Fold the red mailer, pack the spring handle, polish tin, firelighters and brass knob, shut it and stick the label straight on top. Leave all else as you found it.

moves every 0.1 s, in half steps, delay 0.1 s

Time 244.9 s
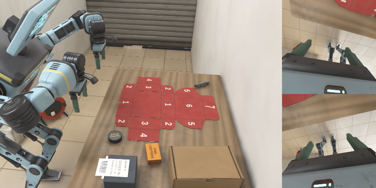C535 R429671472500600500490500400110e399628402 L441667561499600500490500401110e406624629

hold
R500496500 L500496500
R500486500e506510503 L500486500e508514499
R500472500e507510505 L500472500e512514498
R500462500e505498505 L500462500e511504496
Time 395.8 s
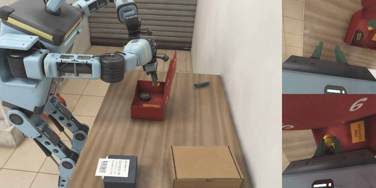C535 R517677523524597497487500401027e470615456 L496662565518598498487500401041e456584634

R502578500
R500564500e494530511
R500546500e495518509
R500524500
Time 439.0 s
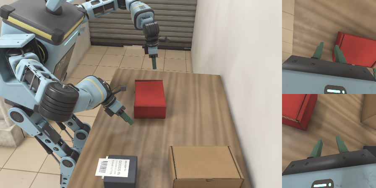C535 R485686456563578493542458419045e434610392 L517667552511599500499500400036e474589616

R507514410474480482500e406532452
R498510415477480480500
R483506425479478481500e400516465
R467496435478476483500e391508470
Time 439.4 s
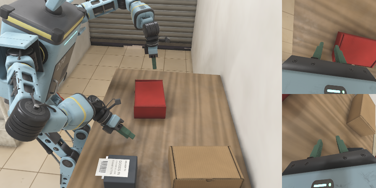C535 R487689436574566490546439436045e414616381 L517667551511599500499500400036e474589616

R449490446478474483500
R440486455480474483500
R435484458482474483500
R435482458482474483500
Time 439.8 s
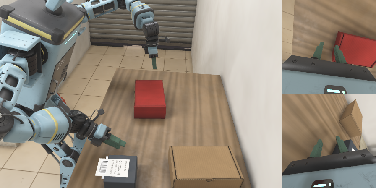C535 R477687423584554496547424456045e388616376 L517666551511599500498500400036e474589616

R433484460482474483500
R435484460482476483500
R440484457482480485500
R444484453480486485500e417478526
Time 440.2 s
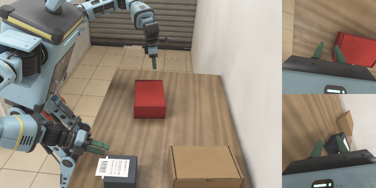C535 R462683414590543505543413476045e363610378 L517667551511599500499500400036e474589616

R449480448480492483500e436474525
R453474436478504483500e446474524
R465474434478512483500e463482519
R494488445482514485500e502494498
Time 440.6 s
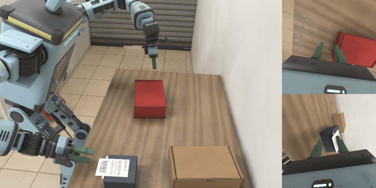C535 R450679401594533504533406492045e347605384 L517667551511599500499500400036e474589616

R515504464489510490500e531504484
R515504482e526502488
R505500495498502500500e508502497
hold
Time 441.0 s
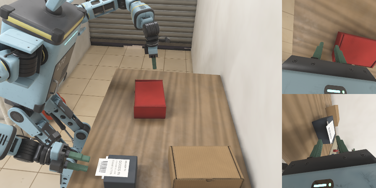C535 R451678393596526494526403498045e350605383 L517667551511599500499500400036e474589616

R500500502
hold
R508500499
R526500500
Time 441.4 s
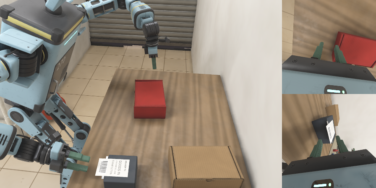C535 R451678393596526494526403499045e350605383 L517667551511599500499500400036e474589616

R540502500500498500500
R543504498
R535502497
R522500499
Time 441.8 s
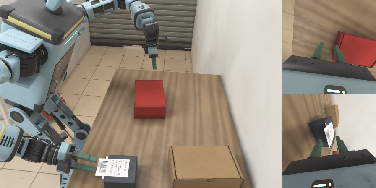C535 R458678393596526495526403499045e355607380 L517667551511599500499500400036e474589616

R512500500
hold
hold
R500500500500500500460
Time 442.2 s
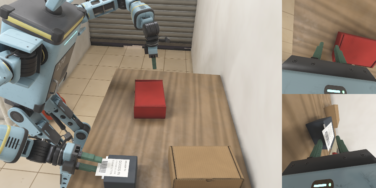C535 R462678392596526495526403499045e358608379 L517667551511599500499500400036e474589616

R500500500500500500460
R500500500500500500460
hold
hold
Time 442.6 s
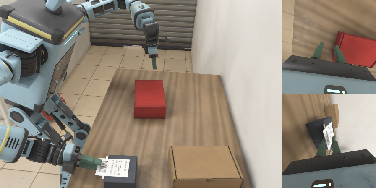C535 R462678392596526495526403499011e358608379 L517667551511599500499500400036e474589616

hold
hold
hold
R496482501500500502500
R492464501499500504500
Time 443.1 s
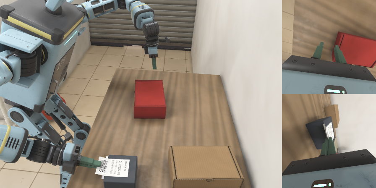C535 R462678392596526495526403498000e358608379 L517667551511599500499500400036e474589616

R484456502501500506500
R484452502501500506500
R485446504501500508500
R494442511499500508500
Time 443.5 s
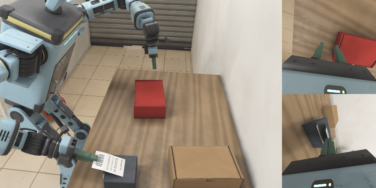C535 R459669393595530494530405498000e349603383 L517666551511599500499500400036e474589616

R528456530499498504500
R564476548
R585492555
R589500557
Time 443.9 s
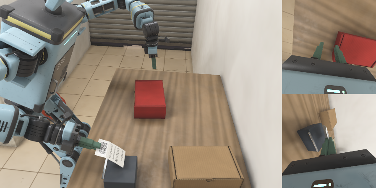C535 R464660399594533495533406499000e352597382 L516666552511599500499500400036e474589616

R587502557500500500500
R582500559
R577500566
R572500573500498500500
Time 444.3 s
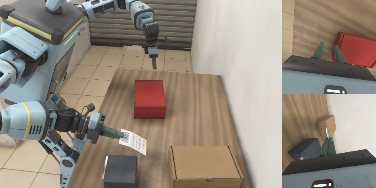C535 R483660412594534496534406499000e374608376 L517667551511599500499500400036e474589616

R563500580
R556500587
R547500592e602550521
R541498595e601544529
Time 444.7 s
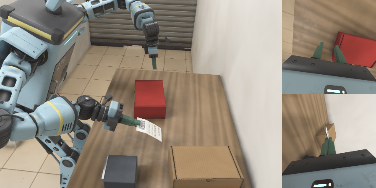C535 R498660429594534497534406499000e395621377 L517667551511599500499500400036e474589616

R532500598e596544536
R522502600500498498500e590544546
R511502603
R505500602
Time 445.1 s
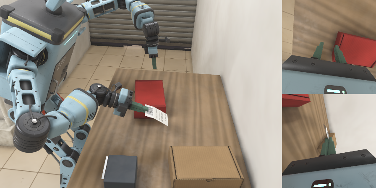C535 R505660451594533497533406499000e417631385 L517667551511599500499500400036e474589616

R497502603
R493502604e574540574
R491502604500498500500e571534581
R491500602e562532586
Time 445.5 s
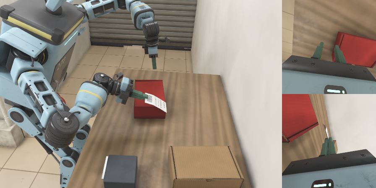C535 R504660474594533497533406499000e434641400 L517667551511599500499500400036e474589616

R491502604e557532591
R491502604e551528596
R491502604500498500500e544526599
R490502596e535520592
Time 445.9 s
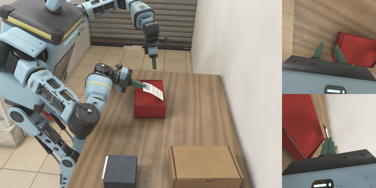C535 R502661497594533498533406500000e447648421 L517667551511599500499500400036e474589616

R494502558
hold
R500500498
hold
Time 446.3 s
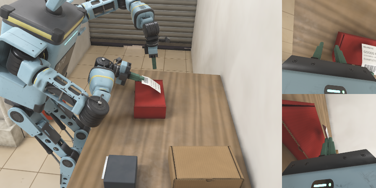C535 R501661510594533499533406500000e452651434 L517667552511599500499500400036e474589616

hold
hold
R499518504 L502506462
R497534506500500498500 L505512424500500498500
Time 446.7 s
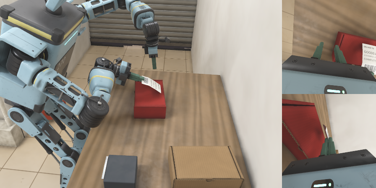C535 R501661510594533499533406500000e452651433 L517667552511599500499500400036e474589616

R496534501 L505514408e526502419
R492526499501500496500 L505514408
R490524501501500494500 L505514410
R490524501499500494500 L504518416500500498500
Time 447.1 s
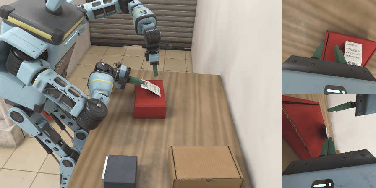C535 R500667510595531499531405499000e450654434 L518669533512599500499501400036e479590600

R490524501499500494500 L503520426
R490526501501500494500 L499522437e504516442
R494524501501500494500 L500524447e502512446
R496522499499498494500 L499526453e501518454
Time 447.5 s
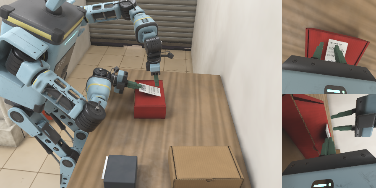C535 R498673510596527499527404499000e447657434 L518674516513599501499501400036e482595584

R496514499 L499528465
L501528480
L499518494
L500506500
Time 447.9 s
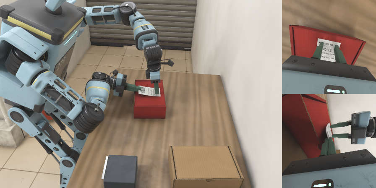C535 R497676510597524499524403500000e446659434 L518680509513599501498501400036e482599576

hold
hold
L500502500
L500504500
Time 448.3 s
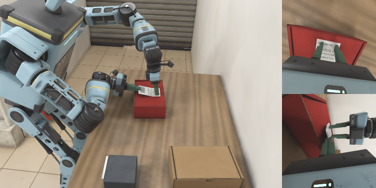C535 R497676510597524499524403500000e446659434 L518680509513599500498501400036e482600576

L500506500
L500508500
hold
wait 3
R500496500500500500514
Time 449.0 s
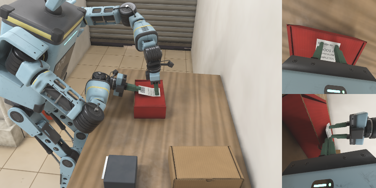C535 R497676510597524499524403500000e446659434 L518681509513599500498500400036e482600576

R498492500
R482488499
R462486498e500502502
R455482487499502504500
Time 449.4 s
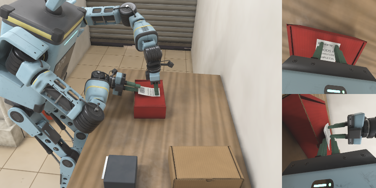C535 R495674510597524500524403500014e446659434 L518681508513599500498501400036e482600576

R468478471499502506500
R488474444501500510500 L498496502498500500500
R507472422500500514526 L490486503
R519474414500500514500e482452415 L465484501
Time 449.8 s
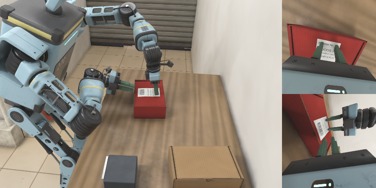C535 R489669501595530499530405500014e444657427 L517680509513599500499500400036e482600576

R527480415500500514500e476446414 L443494500
R535486416500502512500e469448419 L458510500
R542492417500502512500 L484522502
R548496420502500512500 L498520502
